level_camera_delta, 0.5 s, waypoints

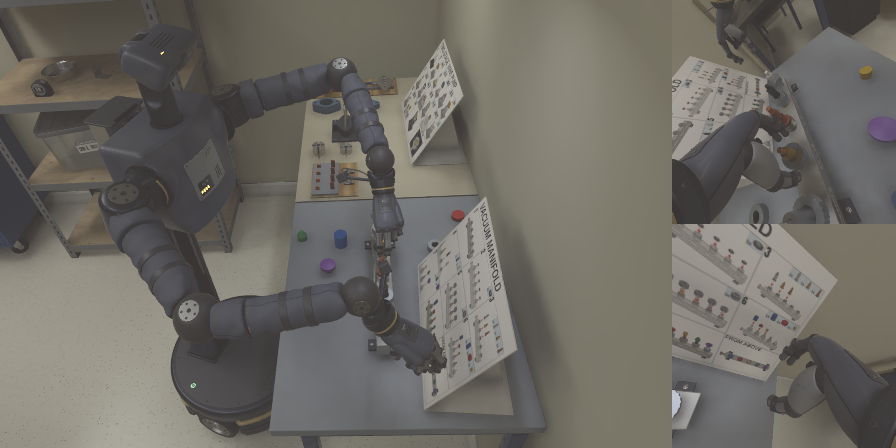R 100 910 527, 0 100 0, 95 0 -33, 58, tips 15 11 124, 24 83 125, 6 84 125, -10 40 66, -21 39 60. L 57 954 907, 0 100 0, -10 0 100, 56, tips 15 -11 125, 24 -82 125, 6 -82 126, -10 -40 65, -22 -39 59. Base. Camera 1062, -5 69 72, 100 7 0

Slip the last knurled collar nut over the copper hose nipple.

R500500499500500500501t500500500i500500500m500500500r500500499l500500500 L560440530500482499502t500501500i500499500m500499500r500500501l500500500 B500500499
